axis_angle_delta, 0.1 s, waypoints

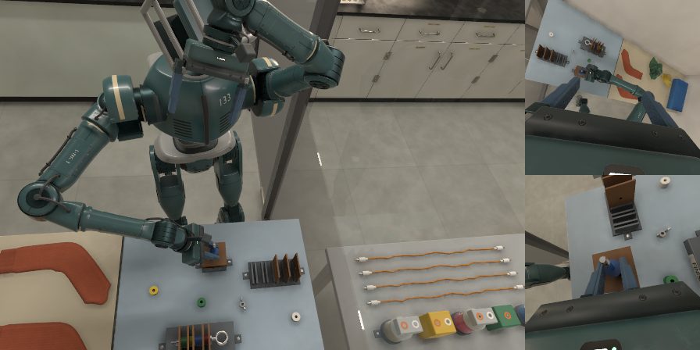R 425 -45 112, 13 63 -77, 98 -21 -1, 26. L 343 -48 654, 43 -35 -83, -13 -93 33, 110. Base. Camera 805 -149 1153, -49 27 -83, 32 94 12

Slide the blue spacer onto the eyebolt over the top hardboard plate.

right position: 0.0 0.0 -0.2; rotation: -0.05 -0.95 -0.30 0.1; gripper: 0.0
left position: 0.0 0.1 0.0; rotation: -0.56 -0.83 -0.01 0.5
base: 0.0 0.0 0.0
